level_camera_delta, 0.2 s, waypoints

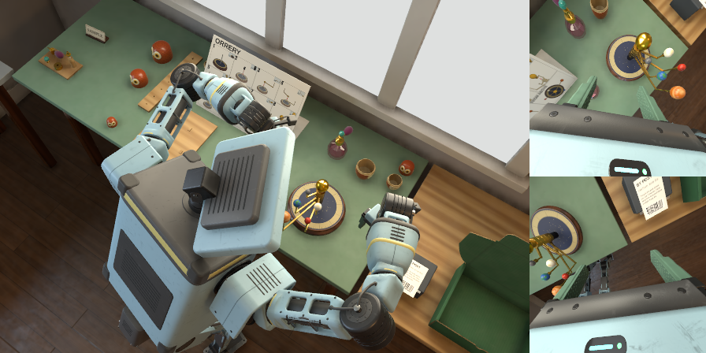R 347 1334 513, -1 100 -1, 65 0 -76, 110. L 87 1353 810, 45 89 -5, -10 0 -100, 71. Base. Camera 1635, 2 88 47, 100 -2 0

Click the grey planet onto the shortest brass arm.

R500500500501500499500 L529486470501501500457 B500500500
